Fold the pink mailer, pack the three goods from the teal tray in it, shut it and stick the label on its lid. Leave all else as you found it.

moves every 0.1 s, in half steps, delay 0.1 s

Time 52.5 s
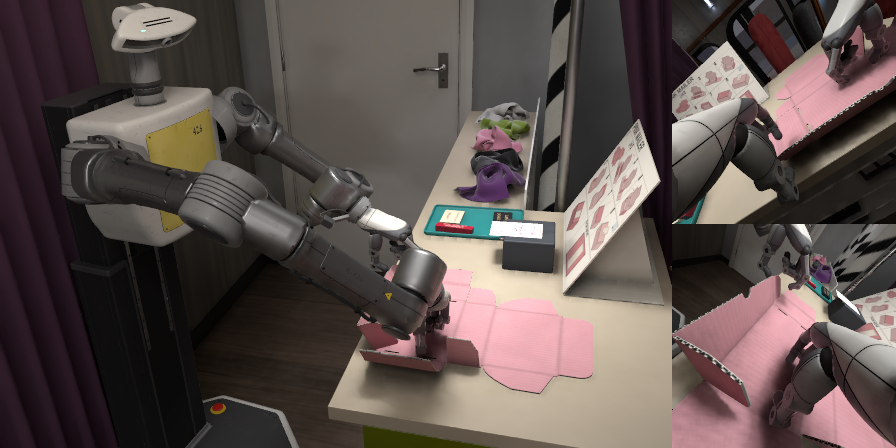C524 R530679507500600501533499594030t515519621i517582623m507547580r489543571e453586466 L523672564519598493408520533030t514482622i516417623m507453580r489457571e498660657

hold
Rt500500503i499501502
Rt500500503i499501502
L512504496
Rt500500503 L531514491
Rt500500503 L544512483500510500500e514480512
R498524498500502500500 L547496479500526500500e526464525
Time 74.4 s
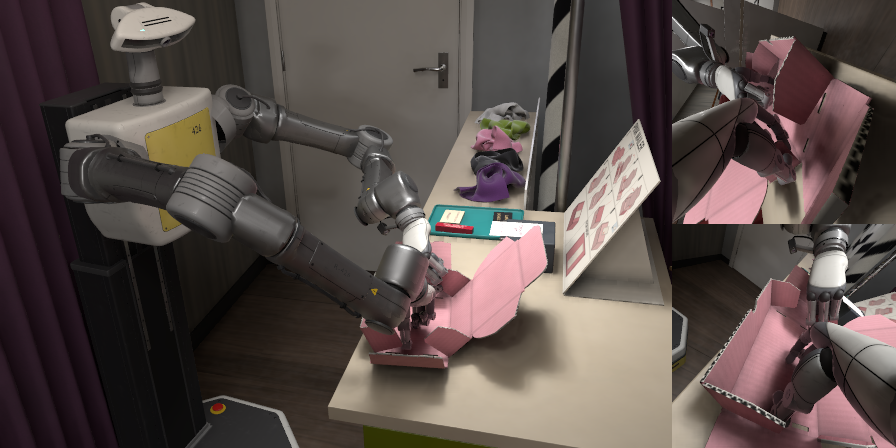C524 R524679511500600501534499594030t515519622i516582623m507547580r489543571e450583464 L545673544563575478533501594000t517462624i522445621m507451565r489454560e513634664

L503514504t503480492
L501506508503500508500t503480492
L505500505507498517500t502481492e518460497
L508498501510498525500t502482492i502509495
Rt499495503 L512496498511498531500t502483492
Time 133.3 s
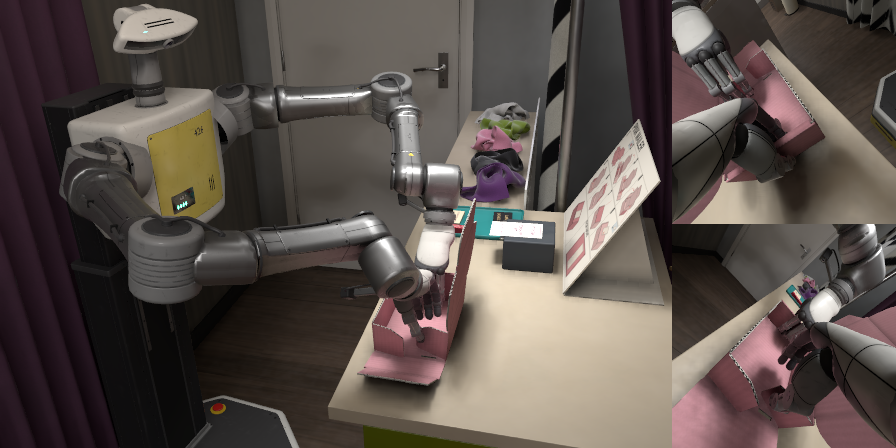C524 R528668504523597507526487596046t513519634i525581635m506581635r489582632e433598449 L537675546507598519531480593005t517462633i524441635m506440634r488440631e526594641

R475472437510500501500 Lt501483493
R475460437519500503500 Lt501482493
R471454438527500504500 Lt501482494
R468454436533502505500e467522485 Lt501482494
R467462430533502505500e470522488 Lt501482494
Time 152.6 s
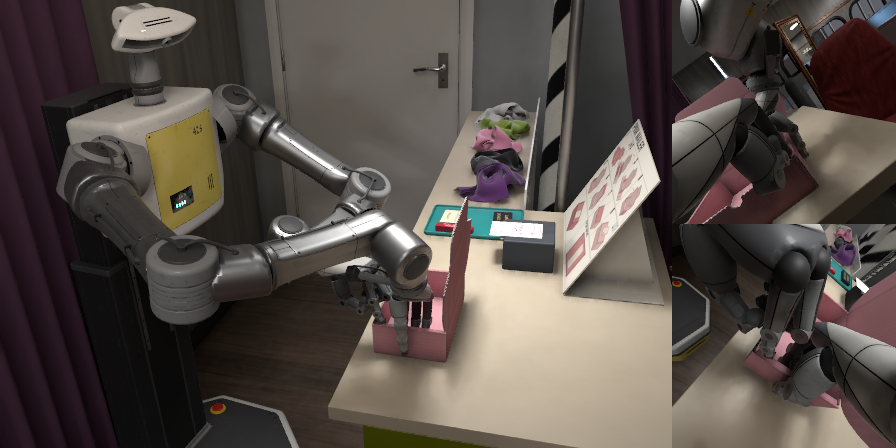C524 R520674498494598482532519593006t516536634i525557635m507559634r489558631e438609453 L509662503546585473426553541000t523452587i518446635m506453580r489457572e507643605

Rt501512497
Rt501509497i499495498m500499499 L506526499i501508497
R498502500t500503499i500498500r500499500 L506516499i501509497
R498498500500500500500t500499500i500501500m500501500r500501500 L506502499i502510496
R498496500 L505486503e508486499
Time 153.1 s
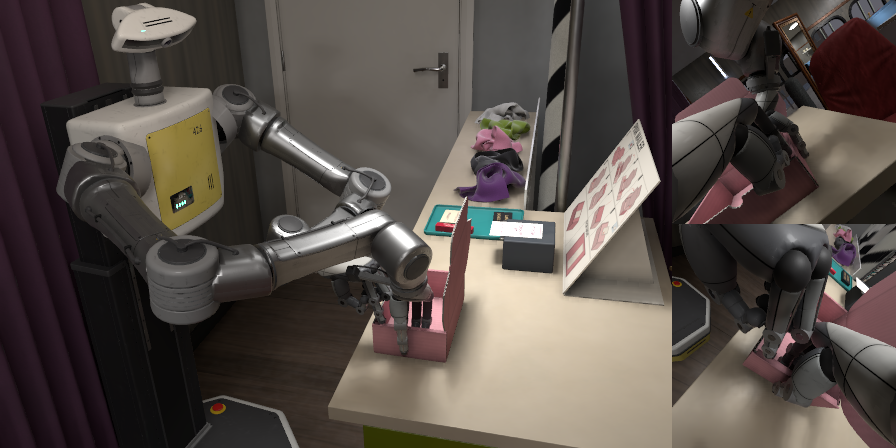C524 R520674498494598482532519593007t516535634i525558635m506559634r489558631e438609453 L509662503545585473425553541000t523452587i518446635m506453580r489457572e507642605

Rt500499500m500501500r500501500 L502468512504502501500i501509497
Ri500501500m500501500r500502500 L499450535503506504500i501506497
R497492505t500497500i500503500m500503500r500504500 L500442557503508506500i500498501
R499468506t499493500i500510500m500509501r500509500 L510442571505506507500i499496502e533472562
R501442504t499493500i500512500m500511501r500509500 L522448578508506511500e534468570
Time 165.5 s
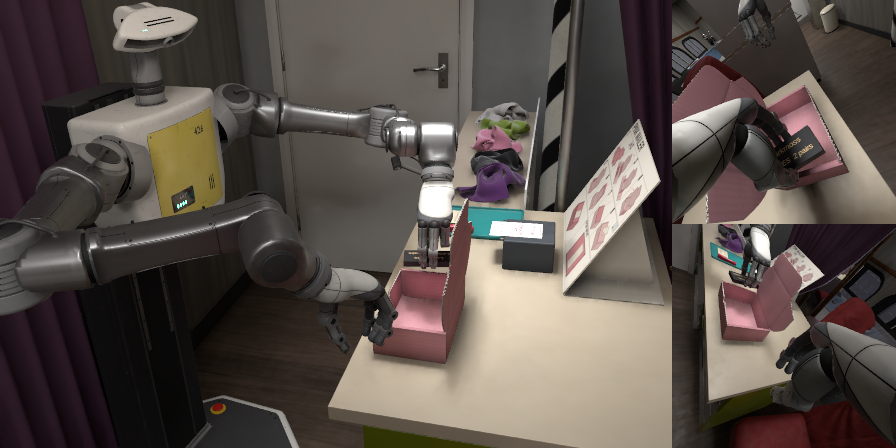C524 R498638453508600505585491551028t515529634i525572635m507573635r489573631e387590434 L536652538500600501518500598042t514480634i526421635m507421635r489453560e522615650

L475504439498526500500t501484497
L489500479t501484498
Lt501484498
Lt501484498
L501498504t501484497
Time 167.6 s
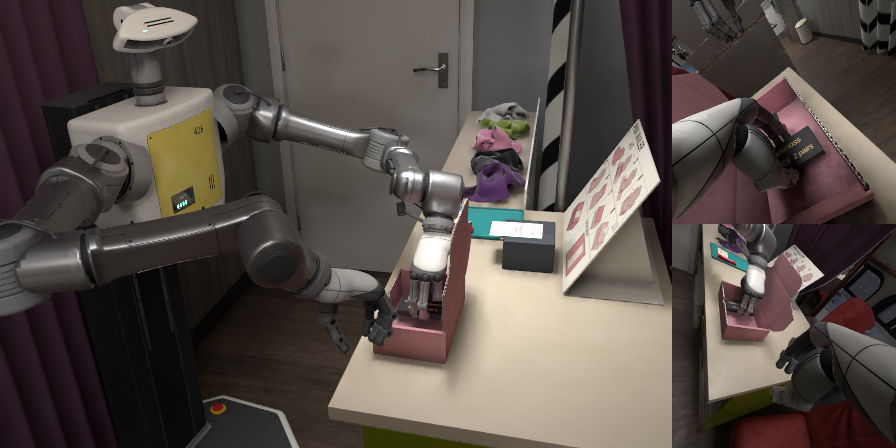C524 R498638453508600505585491551028t515529634i525572635m507573635r489573631e386590434 L532673527499600500532500595042t514480634i526421636m507421635r489453560e520626634

L498506502t501485497
Lt501484497
Lt501484497
Lt501484497
Lt500492499i499504499m500504499
Lt500501500i500501500m500501500
Li500499500m500499500
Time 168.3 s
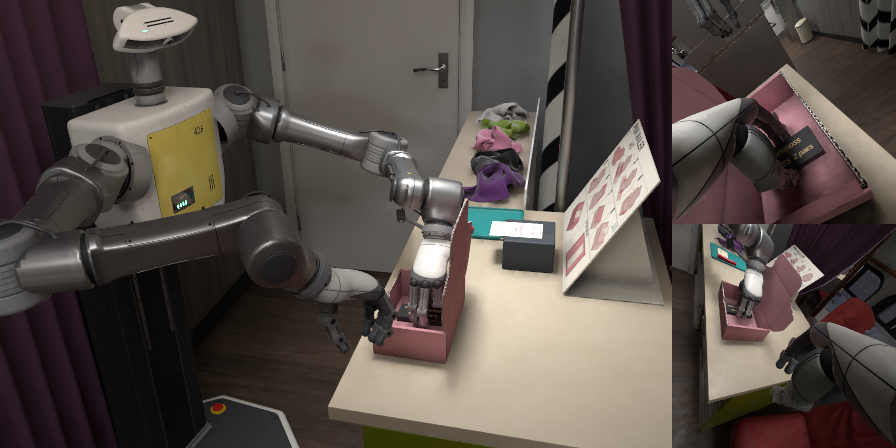C524 R498638453508600505585491551028t515529634i525572635m507573635r489573631e387590434 L532676527499600500532500595043t513481634i526422636m507422635r489453560e520627635

hold
Lt500499500i500498500m500498500
Lt500500499i500498500m500498500
Lt499504500i500494500m500494500
Lt499508500i500488500m500489500r500502505
Li500486499m499487499r500501505
Lt500502500i500489499m499489500r500501506
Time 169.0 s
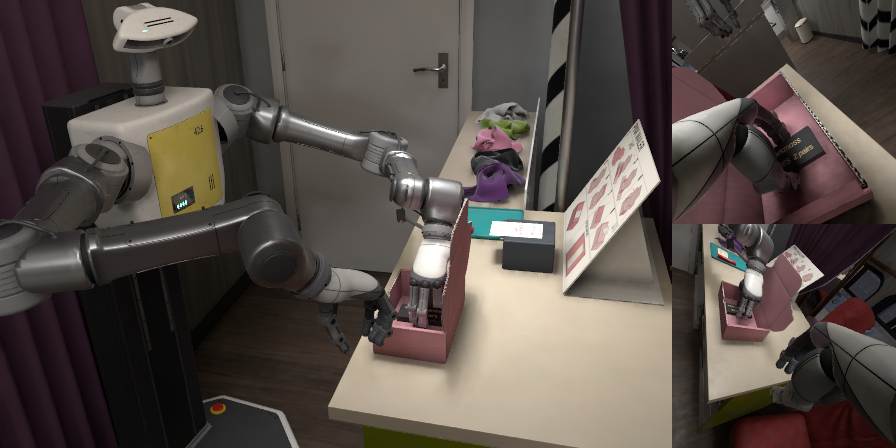C524 R498638453508600505585491551028t515529634i525572635m507573635r489573631e387590434 L532676527499600500532500595056t512487634i526414636m507414635r489454562e520627635

Li500498500m500496500r500501505
Li500503501m500502501r500502505
L498488502i500504500m500504500
L499468504i500503500m500504500r500501502
L499440504
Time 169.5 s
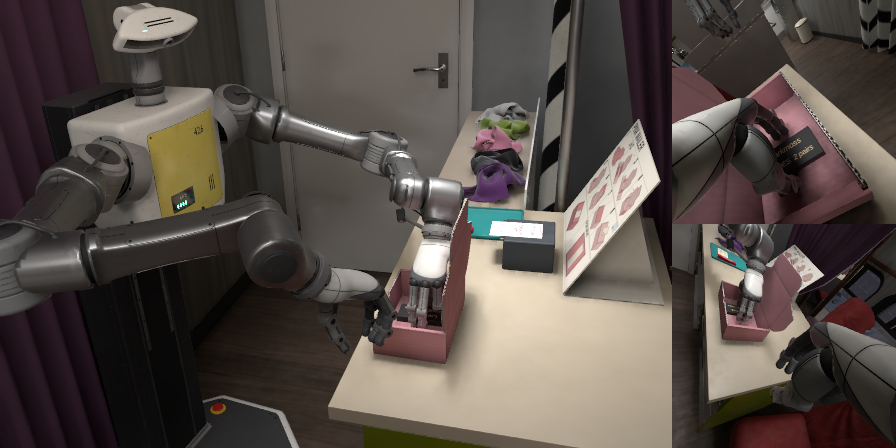C524 R498638453508600505585491551028t515529634i525572635m507573635r489573631e387590434 L532675527499600500532500595065t512489634i526408635m507407635r489456570e520627635

L498414502
L501396506500498500500
L502392516500496500500
L513414549500484500500
L526452595500466500500
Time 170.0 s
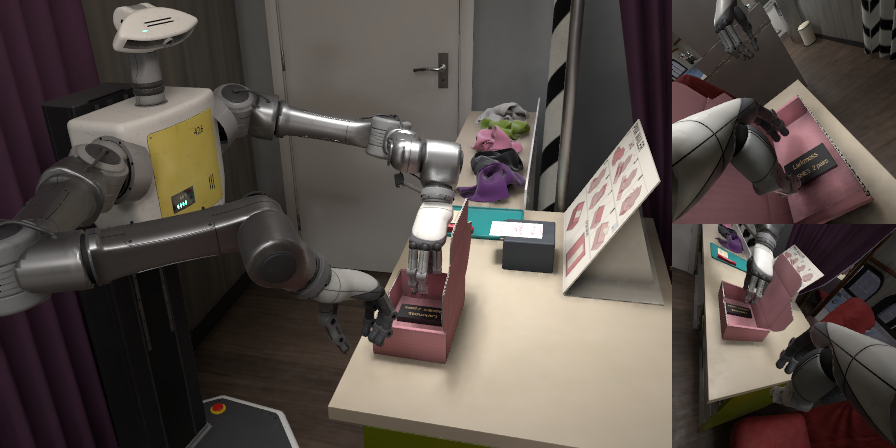C524 R498638453508600505585491551028t515529634i525572635m507573635r489573631e386590434 L532654528500600500531500595063t512489634i526409635m507409635r489457571e523616636

L536484632500452502500e487488631
L539496642500448502500
L539500642500448500500
L538502638500448500500
L538500638502448502500
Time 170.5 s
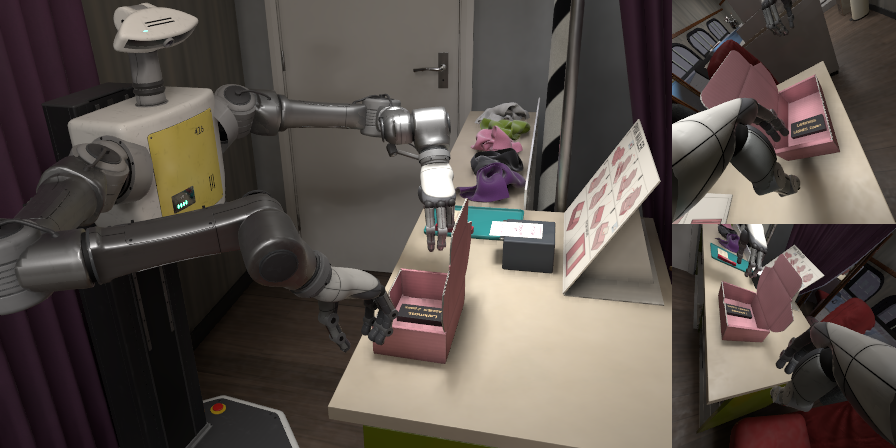C524 R498638454508600505585491551028t515529634i525572635m507573635r489573631e386590434 L541647559500600499492501600063t512489634i526409635m507409635r489457571e519612668

L538500638502450502500
L539500640502450500500
L537500640500448500500
L536500638500448500500
L538502638502448500500
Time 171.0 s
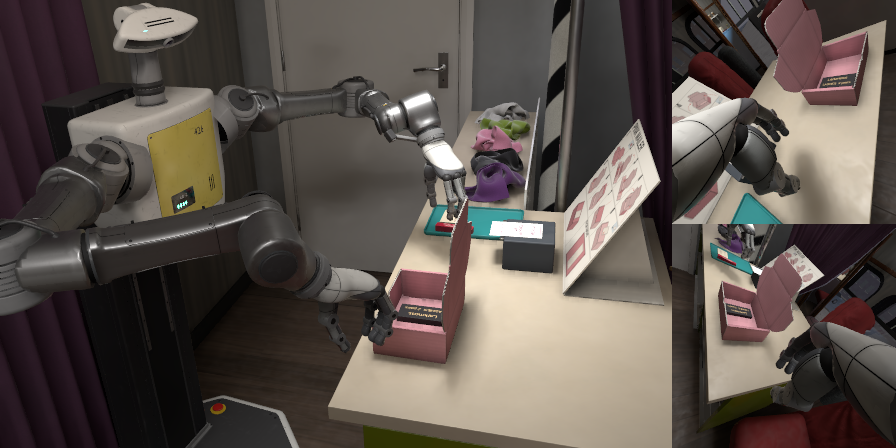C524 R498638453508600505585491551028t515529634i525572635m507573635r489573631e387590434 L552647595500600499447501585063t512489634i526409635m507409635r489457571e503605698

L538510636502448500500
L536524636502448500500e442454549
L536538632502448500500
L535548630502448500500
L527542599502460500500
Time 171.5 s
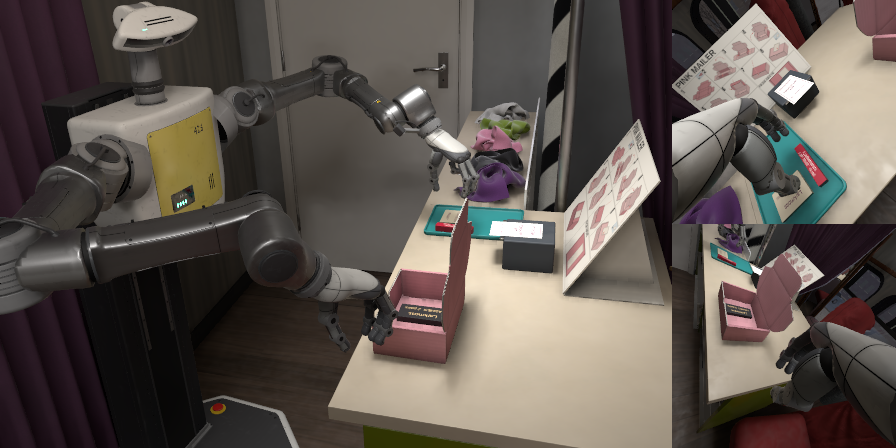C524 R498638453508600505585491551028t515529634i525572635m507573635r489573631e387590434 L562652630500600499414500551063t512489634i526409635m507410635r489457571e486593714

L511520549502480500500
L502504512
hold
hold
hold
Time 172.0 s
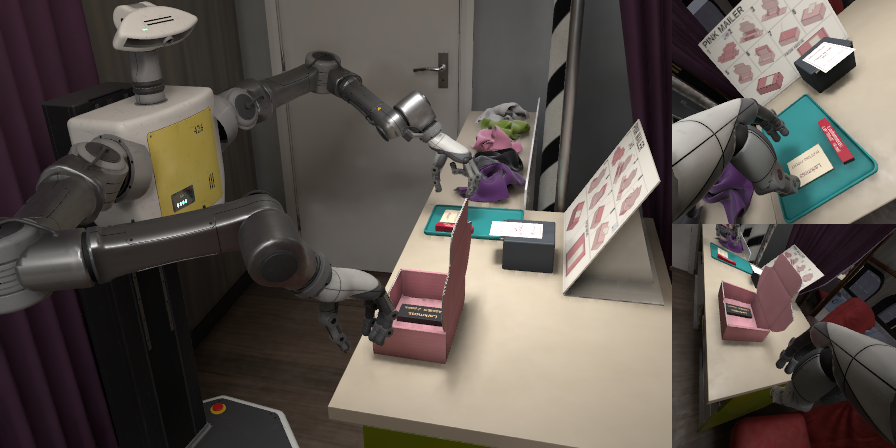C524 R499638453508600505585491551028t515529634i525572635m507573635r489573631e387590434 L566658643500600500406500535063t512489634i526409635m507410635r489457571e482591717

hold
L496498499
hold
hold
hold
L498532500t499503500i500496500m500496500
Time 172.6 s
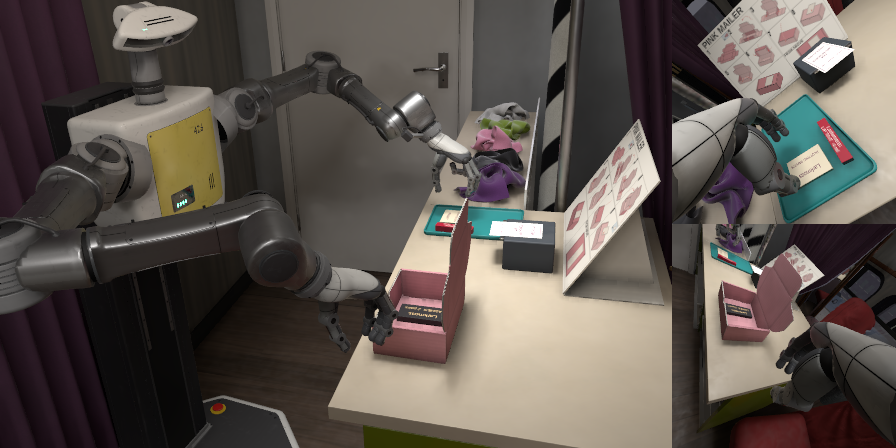C524 R499638453508600505585491551028t515529634i525572635m507573635r489573631e387590434 L565657643500600500406500535063t512489634i526409635m507410635r489457571e482591717

L498564500t499504500
L500570500
L500556500
L498544500500498498500
L496536501
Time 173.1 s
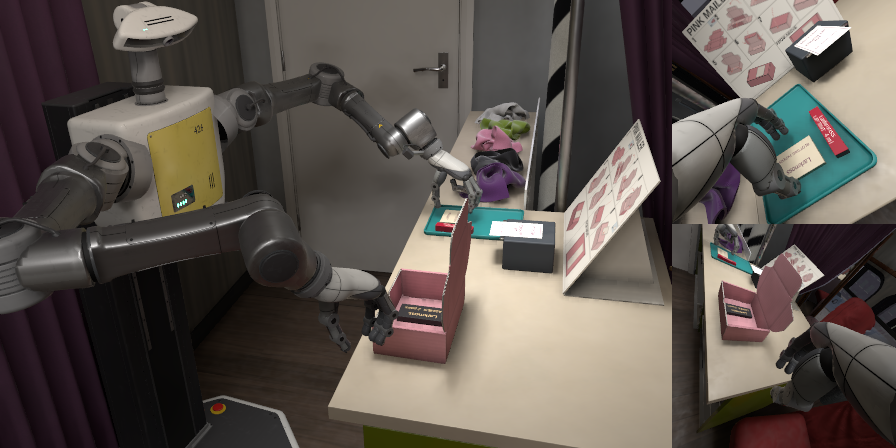C524 R499638454507600505585491551028t515529634i525572635m507573635r489573631e387590434 L566670643500600500406500535070t511493634i526406635m507406635r489457571e483601716

L496520501
L498506500
L498500500
hold
Lt500498500i500502500m500502500
Lt501495500i500506500m500505500
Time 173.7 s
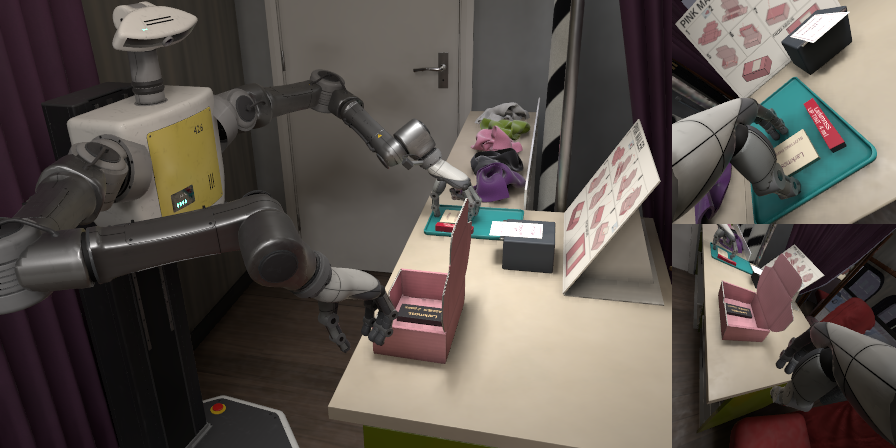C524 R498638453508600505585491551028t515529634i525572635m507573635r489573631e387590434 L566675643501600500406500534070t511493634i526406635m507406635r489457571e483605716

Lt501491500i500509500m500509500
Lt502489500i500510500m500511500
Lt502489500i500511500m500511500
Lt502490500i500505500m500504500
Lt500501500i499500500m500499500
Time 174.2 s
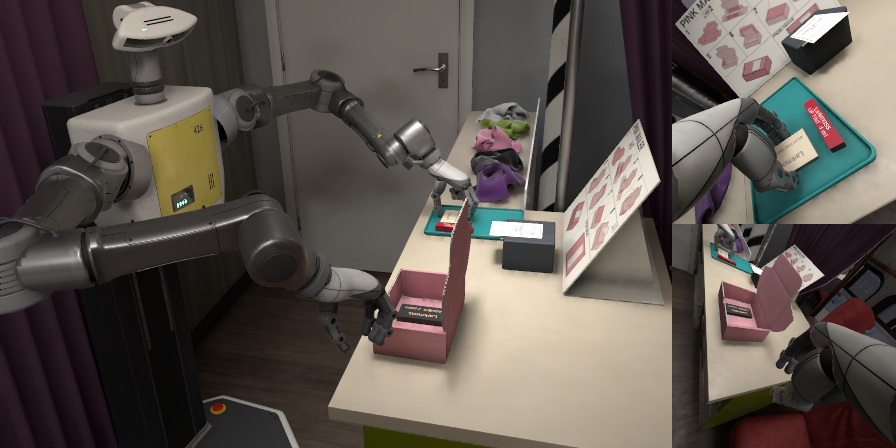C524 R498638453508600505585491551028t515529634i525572635m507573635r489573631e387590434 L565675643500600500406500534049t513483634i526418636m507418635r489457571e483605716

Lt500495499i499502499m500502499r500500499
Lt500490498i499505499m500506498r500500497
Lt501486498i500507499m500507498
Lt501486498m500506499r500500497
Lt501486498i500508499m500508499r500500497
Lt501486498r500500497
Lt501486498r500499497
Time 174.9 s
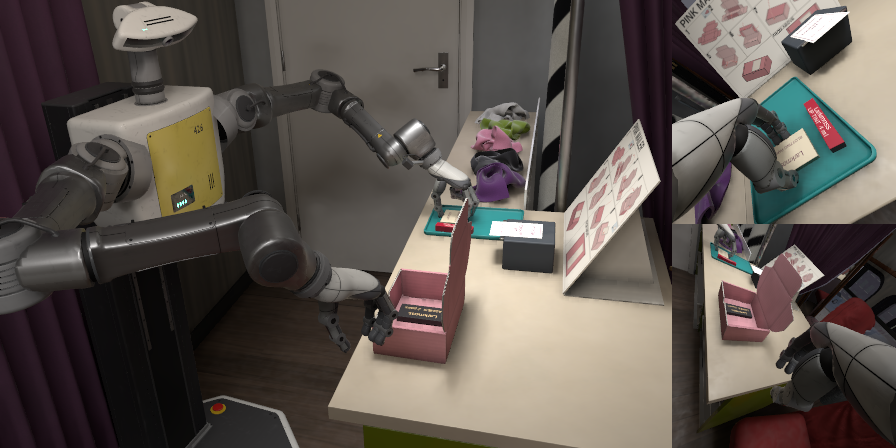C524 R498638453508600505585491551028t515529634i525572635m507573635r489573631e387590434 L565675643500600500406500534047t513482634i526419635m507418635r489457567e483605716

Lt501486498r500499497
L498496500t501486498r500499497
L498476500t501486498r500499497
L498450500t501485498
L498422500t501485498r500499499
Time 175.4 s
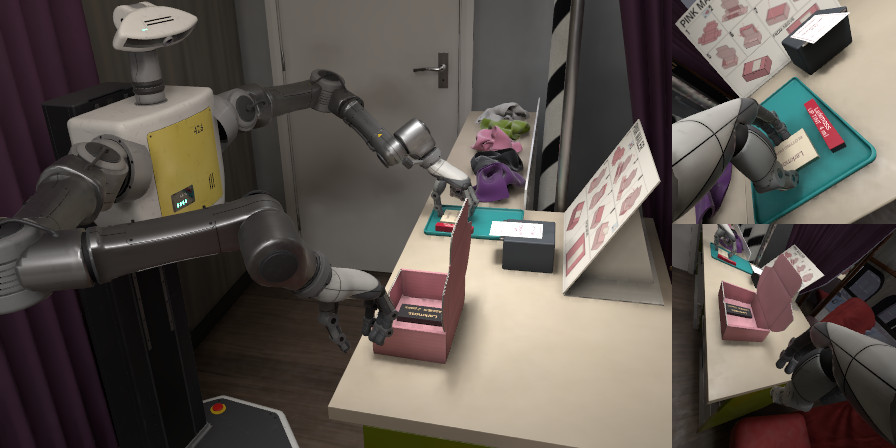C524 R499638454508600505585491551028t515529634i525572635m507573635r489573631e387590434 L566674643500600500406500534047t513482634i526419635m507419635r489455562e483604716

L498404498t501485498r500498499
L497396490500504500500t501485498
L493402479500510502500t501485498
L482432446500522502500t501485498
L473468415500532500500t501485498
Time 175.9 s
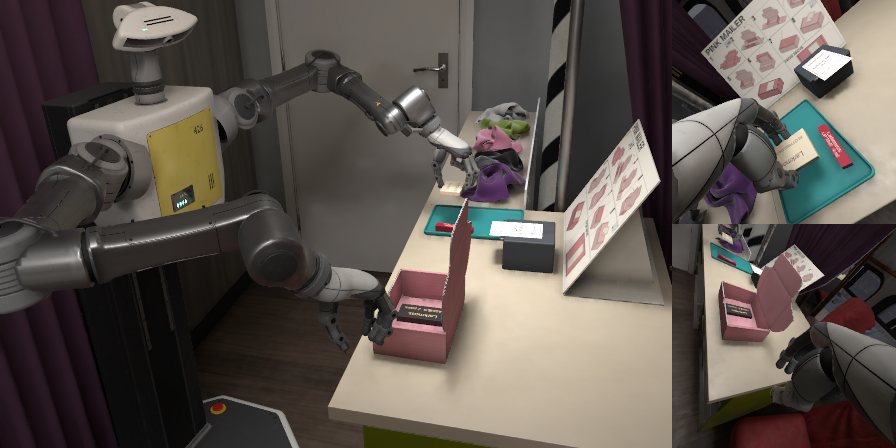C524 R498638454508600505585491551028t515529634i525572635m507573635r489573631e387590434 L565651641500600500407500537047t513482634i526419635m507419635r489453560e482589717

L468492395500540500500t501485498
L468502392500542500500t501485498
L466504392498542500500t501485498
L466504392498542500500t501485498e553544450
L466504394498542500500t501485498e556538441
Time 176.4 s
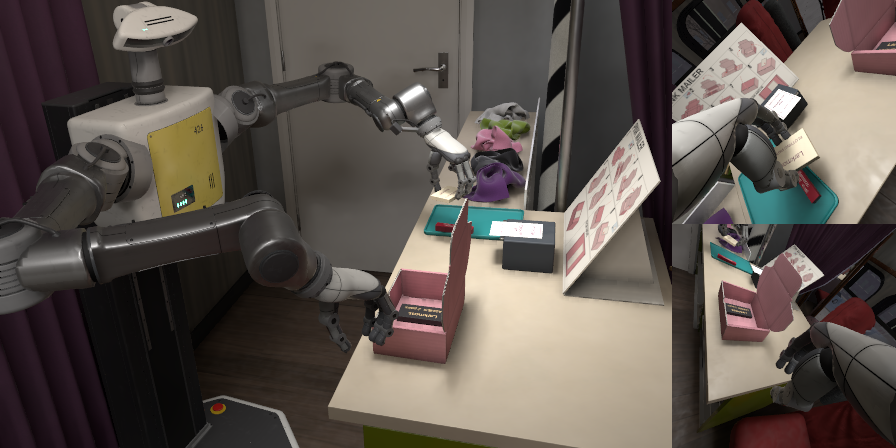C524 R499638453507600505585491551028t515529634i525572635m507573635r489573631e387590434 L558648615500600500425500566047t513482634i526419635m507419635r489453560e493599709

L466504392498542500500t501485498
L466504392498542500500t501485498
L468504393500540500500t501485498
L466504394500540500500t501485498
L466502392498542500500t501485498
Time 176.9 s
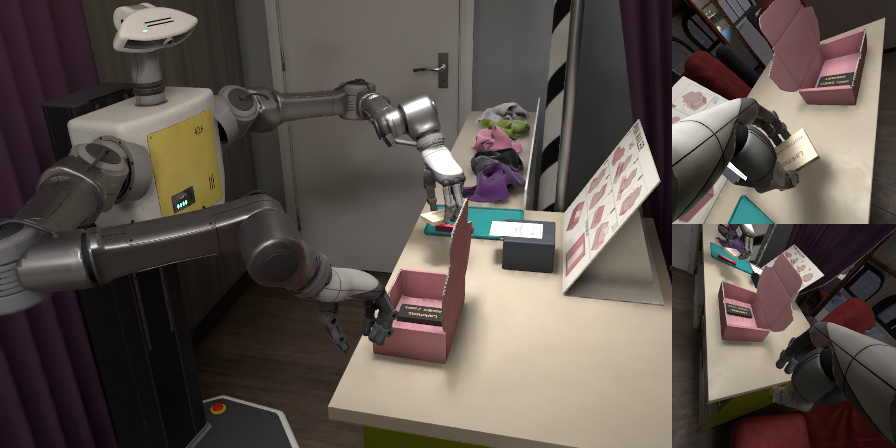C524 R499638453508600505585491551028t515529634i525572635m507573635r489573631e387590434 L549650587500600500455500589047t513482634i526419635m507419635r489453560e507608692

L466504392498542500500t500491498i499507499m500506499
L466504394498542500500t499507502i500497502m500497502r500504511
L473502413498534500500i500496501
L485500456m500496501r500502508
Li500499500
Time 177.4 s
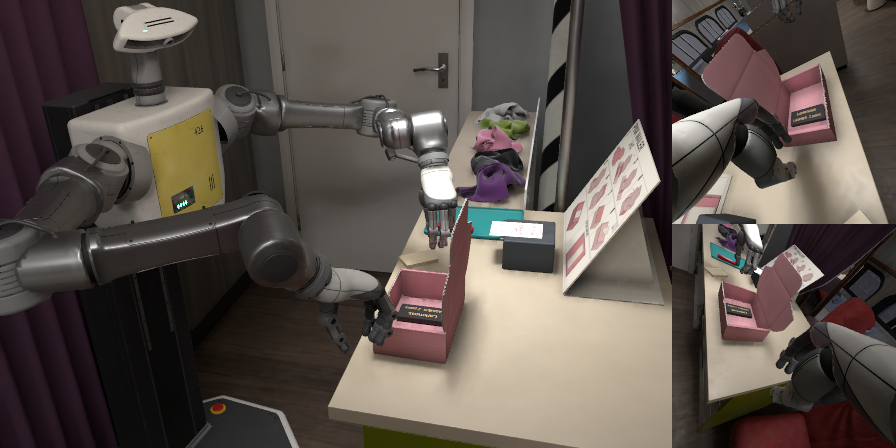C524 R499638453507600505585491551028t515529634i525572635m507573635r489573631e387590434 L541651559500600500490500599033t515473634i525424635m507424635r489457569e518614668

hold
L498498512500498500500t500502500i500498500m500498500
L493502537500492500500t499505500i500495500m500495500
L489506566500486500500t499508500i500492500m500492500
L486508581500484500500t498510500i500490500m500490500
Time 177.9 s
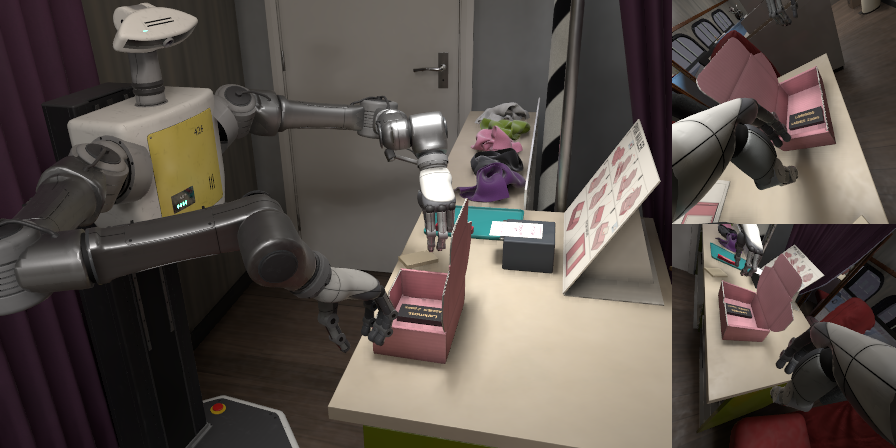C524 R498638453508600505585491551028t515529634i525572635m507573635r489573631e387590434 L540651561500600500489500599040t514478634i525421635m507421635r489457571e517614670

L486508583500484500500t498511500i500489500m500489500
L488508581500484500500t498510499i500490500m500490500
L487510579500484500500
L489514574500486500500
L489522564500488500500t500501500
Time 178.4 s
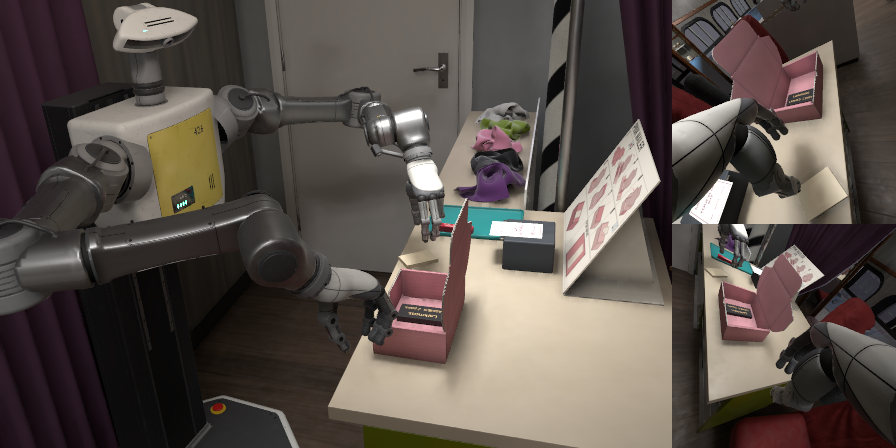C524 R498638453508600505585491551028t515529634i525572635m507573635r489573631e387590434 L537654581500600500475500597071t512492634i525405635m507405635r489457571e507611691

L492538542500492502500
L497546519
L499530504
hold
hold
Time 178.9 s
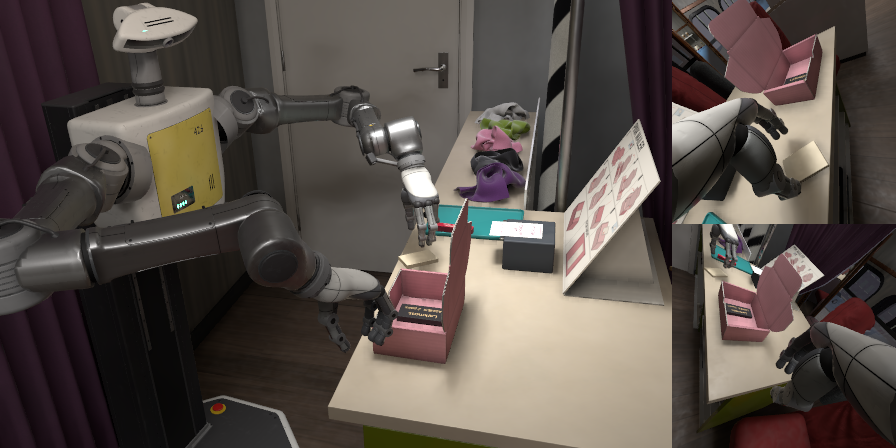C524 R499638453508600505585491551028t515529634i525572635m507573635r489573631e387590434 L536662591499600500469500595072t511494634i525405635m507405635r489457571e501613699

hold
hold
hold
L500500502
L500498502
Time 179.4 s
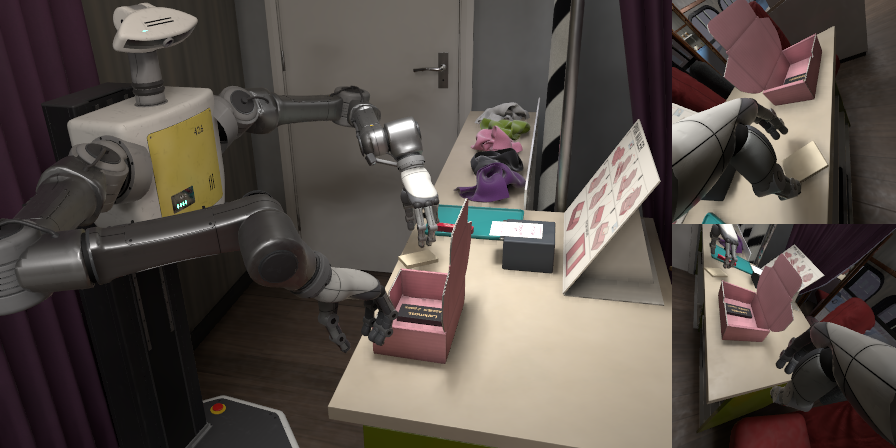C524 R498638453508600505585491551028t515529634i525572635m507573635r489573631e387590434 L536662590500600500469500595072t511494634i525405635m507405635r489457571e501613699

L500498502
hold
hold
L498526498
L495552497502500498500
L496556499
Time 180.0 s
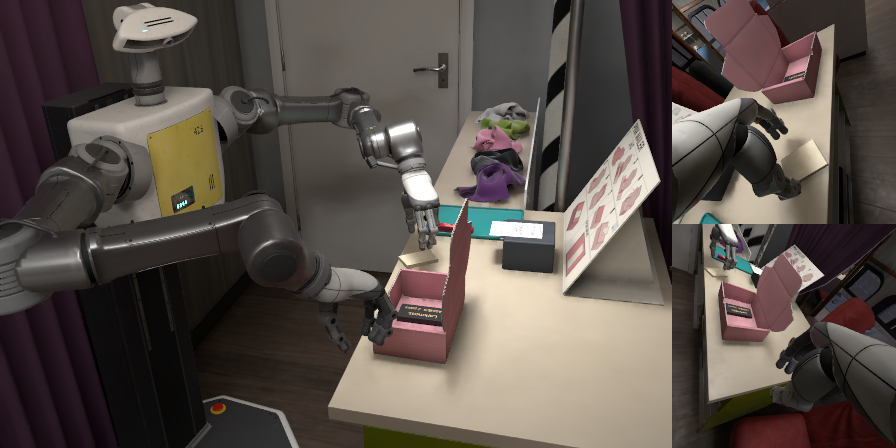C524 R498638453508600505585491551028t515529634i525572635m507573635r489573631e387590434 L536666590500600500469500595072t511494634i525405635m507405635r489457571e501614698

L498542500
L498536502
L498532502
L498518500
hold
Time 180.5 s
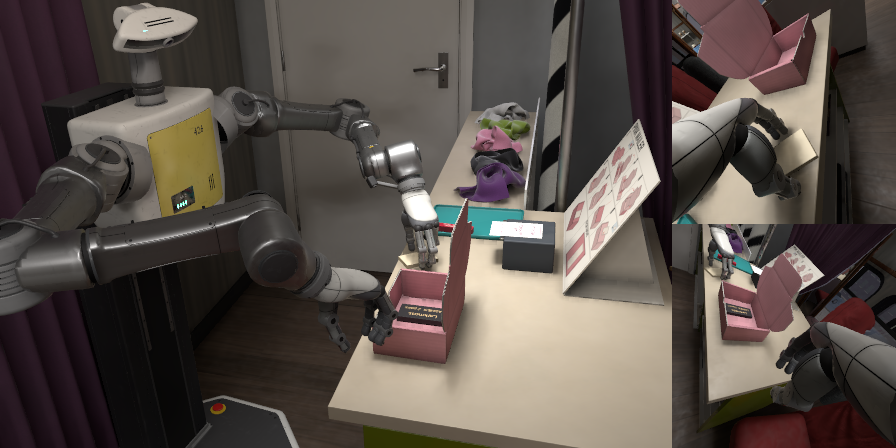C524 R498638453508600505585491551028t515529634i525572635m507573635r489573631e387590434 L536677590500600500469500595072t511494634i525405635m507405635r489457571e499621697

hold
Lt501495500i500504500m500503500
Lt501492500i500507500m500507500
Lt502490500i500510500m500510500
Lt502490500i500512500m500512500
Lt502490500i500512500m500511500
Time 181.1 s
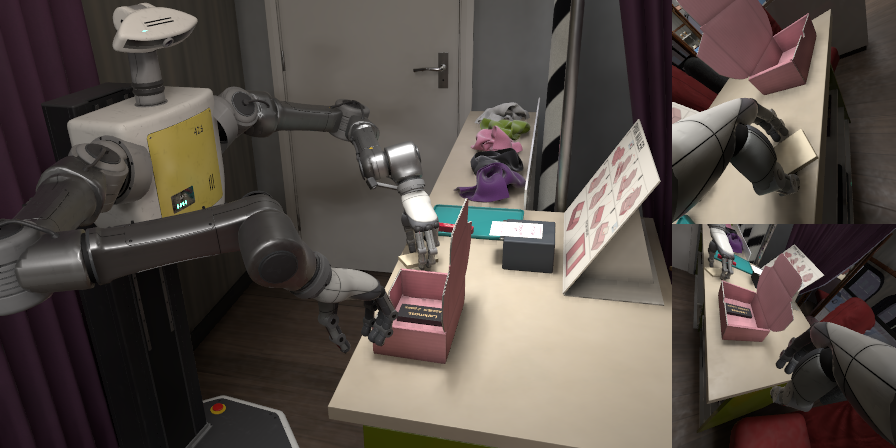C524 R498638453508600505585491551028t515529634i525572635m507573635r489573631e387590434 L536677590501600500469500595059t513486634i525410635m507412635r489457571e499622697

Lt500499500i500501500m500501500
Lt500495500i500499500m500501500r500500499
Lt500489499i500502500m500504499r500500497
Lt501487498i499503499m500506498
Lt501485498i499507499m500509498r500500497
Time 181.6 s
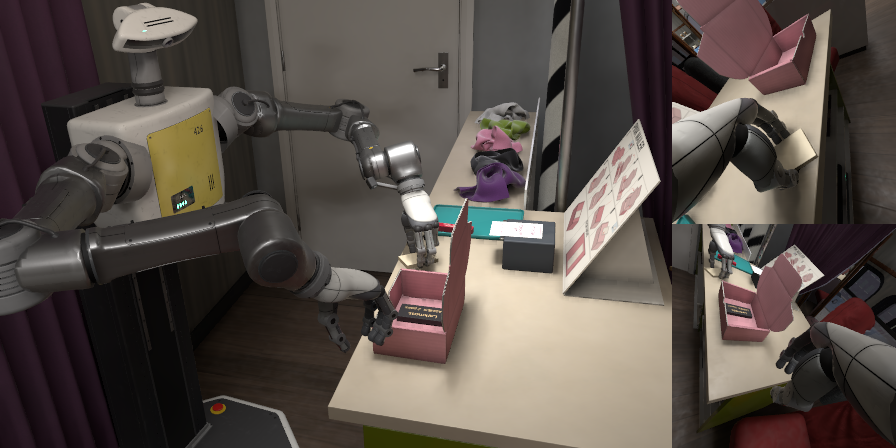C524 R498638453508600505585491551028t515529634i525572635m507573635r489573631e387590434 L536676590501600500469500595048t513480634i526416635m507416635r489457569e499622697

Lt501486498i499508499m500510498r500500497
L498502502t501486498r500500497
Lt501486498i500506500r500499497
Lt501486498r500499497
Lt500486497m499508498r500499497
L498490502t500486497
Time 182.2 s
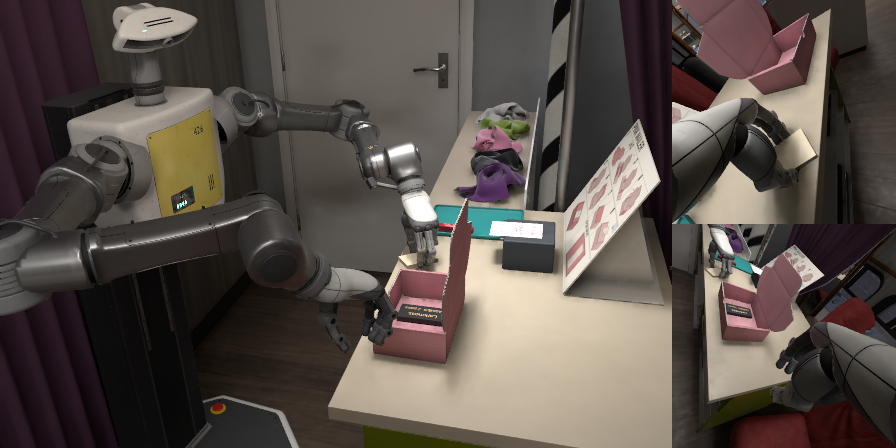C524 R498638453508600505585491551028t515529634i525572635m507573635r489573631e387590434 L536677590501600500469500595047t514480634i525417635m507417635r489456564e499622697

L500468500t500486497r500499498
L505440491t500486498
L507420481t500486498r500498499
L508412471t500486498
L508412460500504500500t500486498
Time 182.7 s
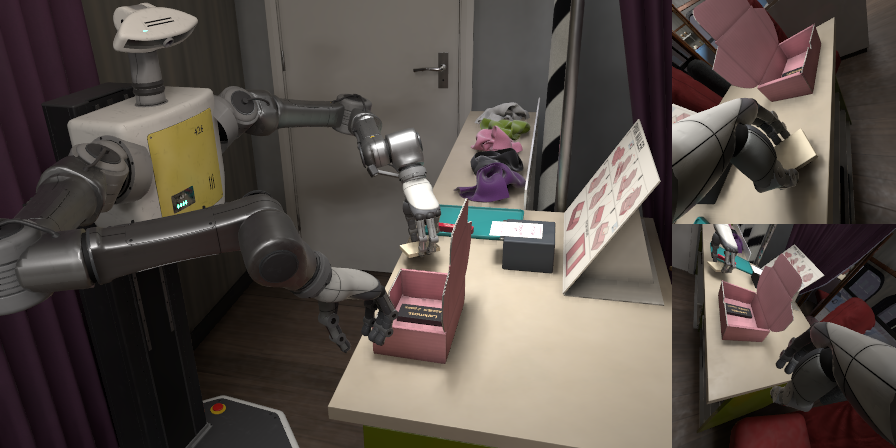C524 R498638453508600505585491551028t515529634i525572635m507573635r489573631e387590434 L537666588501600500469500595047t514480634i526417636m506417635r489454561e502617696

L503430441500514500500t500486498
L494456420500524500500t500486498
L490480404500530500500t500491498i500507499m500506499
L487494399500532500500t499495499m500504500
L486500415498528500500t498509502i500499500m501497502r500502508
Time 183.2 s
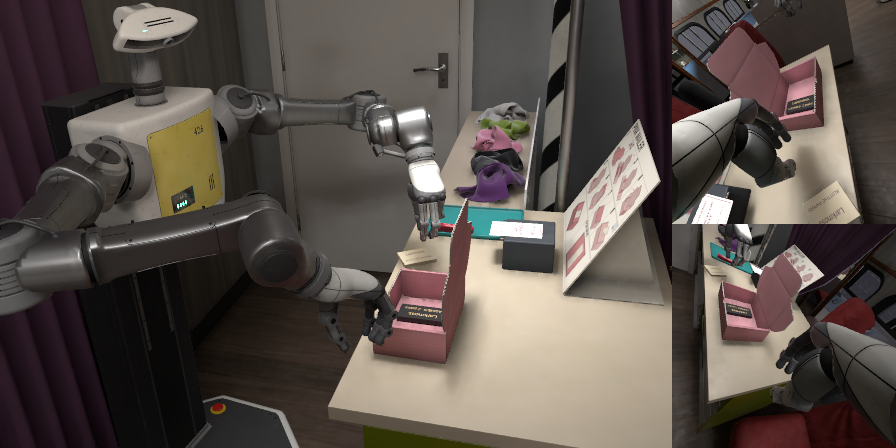C524 R498638453508600505585491551028t515529634i525572635m507573635r489573631e387590434 L537652571501600501483500599025t516466632i525424635m506426633r489453560e513613680

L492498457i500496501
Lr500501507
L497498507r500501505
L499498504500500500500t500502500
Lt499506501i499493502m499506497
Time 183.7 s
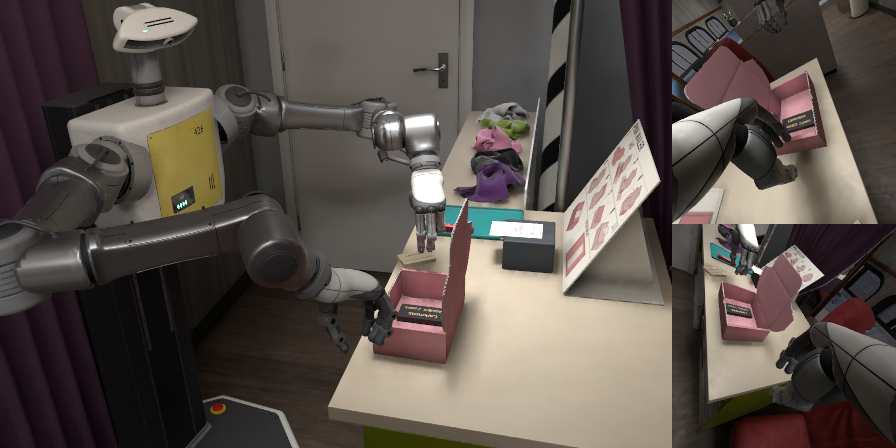C524 R498638453508600505585491551028t515529634i525572635m507573635r489573631e387590434 L536652559501600500496500600036t514475634i525423635m507423635r489456570e517615669

Lt497517502i496485502m498522482
Lt496522501i494473500m499526464
Lt496523499i493477498m501519456
Lt498516498m501508470
Lt498512498i497492498m501501485
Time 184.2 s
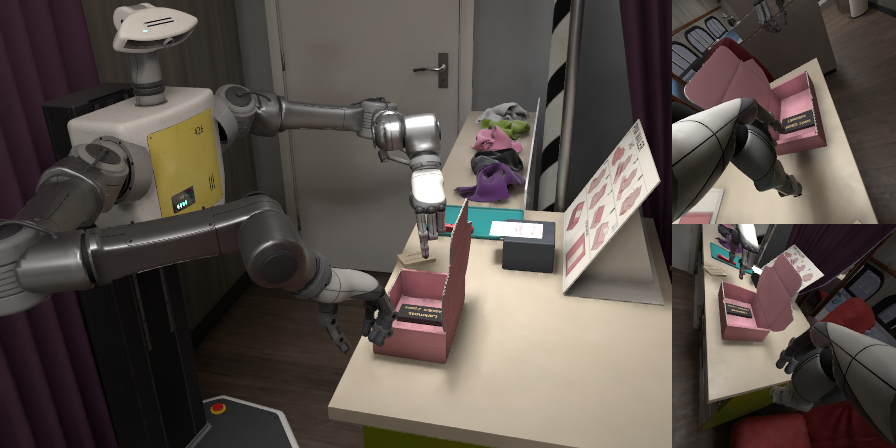C524 R498638453508600505585491551028t515529634i525572635m507573635r489573631e387590434 L536652559500600500496500600059t510499635i519396636m506451597r489456572e518615669

Lm500501494
Lm500500496
Lt500499500i500504501
L497502523500496500500t501495501i500508501
L497506551500490500500t501492501i500510501
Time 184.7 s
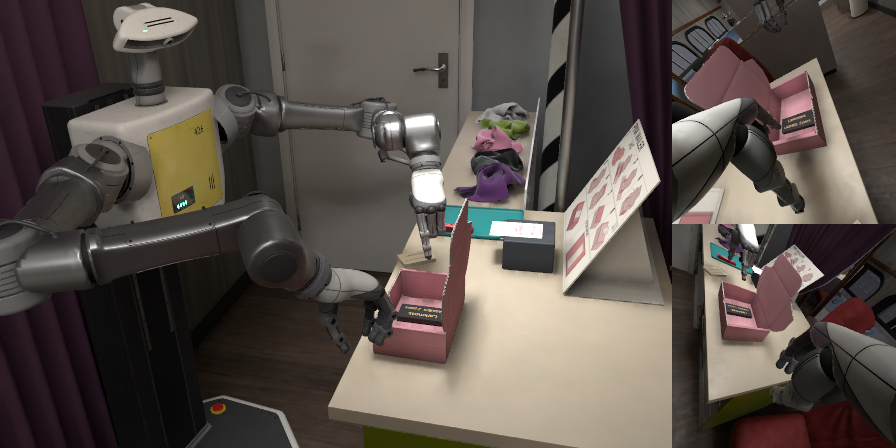C524 R498638453508600505585491551028t515529634i525572635m507573635r489573631e387590434 L536652559500600500496500600072t509510633i516389635m506453580r489456572e517615669

L496508571500486500500t502491500i500510500
L497508575498484500500t502491500i500510499
L497508575500484500500t502490499i500510495
L497510575500484500500t502490496i500504498
L498510571500484500500t501495498i500503497
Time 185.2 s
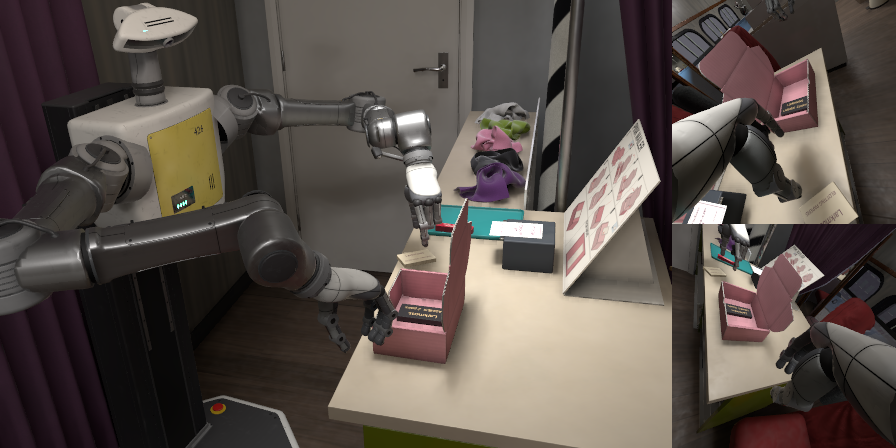C524 R498638453508600505585491551028t515529634i525572635m507573635r489573631e387590434 L535654575500600500484500599049t511495634i516408634m506453580r489456572e510614685

L498514569500486502500t501497497i500501499
L496520555500488502500t500497501i500505499m500500499r500500499
L497530537500492500500t501499498i500500499m501500500
L498534516t500497500i500502500m501500500
L499534506t500502499i500498500m500500501
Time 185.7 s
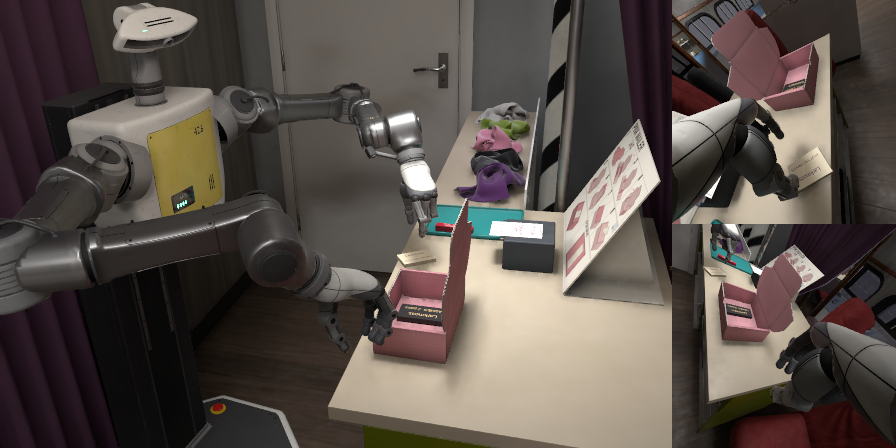C524 R498638453508600505585491551028t515529634i525572635m507573635r489573631e387590434 L535659590500600499473501596038t513487631i516412631m507453580r489456571e501611699

L498534502t500501499i500499500r500500501
L498532500
L498522500
hold
hold
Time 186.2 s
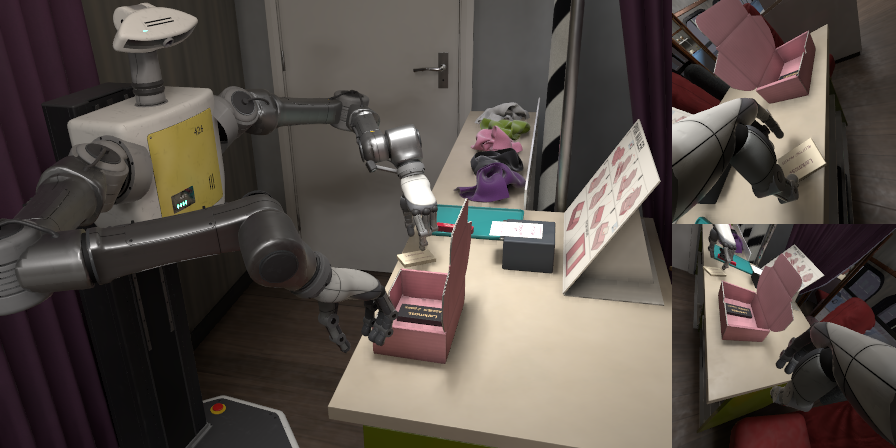C524 R499638453508600505585491551028t515529634i525572635m507573635r489573631e387590434 L535667591500600500472500596039t513488629i516411631m507453581r489456572e500616699

hold
L498514502t501498498i500502498
L498530502t500497500i500503500m500500499r500500499
L498538500t500493499i500507499m500500497r500500497
L498534500t500499500i500500499m500500499r500501500
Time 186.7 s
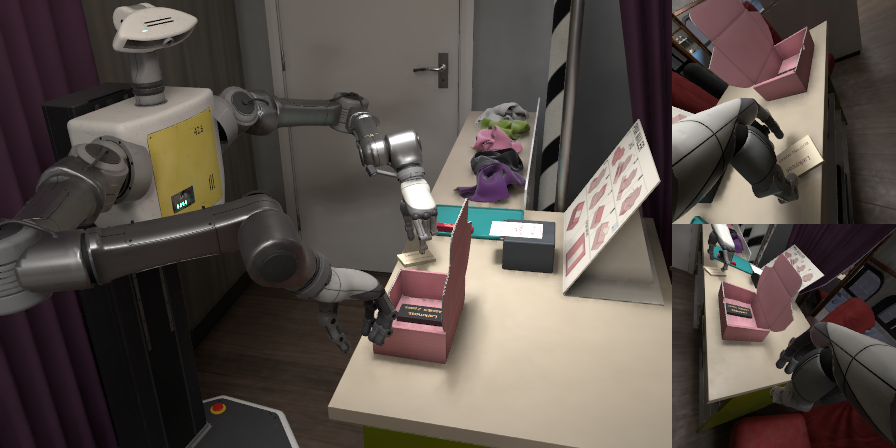C524 R498638453508600505585491551028t515529634i525572635m507573635r489573631e387590434 L535671591500600500472500596037t513486628i516413630m507453580r489456571e499618699

L496520501t500497499i500502499r500501500
Lt500494499i501505499m500500497r500499497
L498498500t500502499i500498499m500500501r500500501
Lt499502500i500498500r500500501
L498500500500498500500t499505499i499495499r500500503
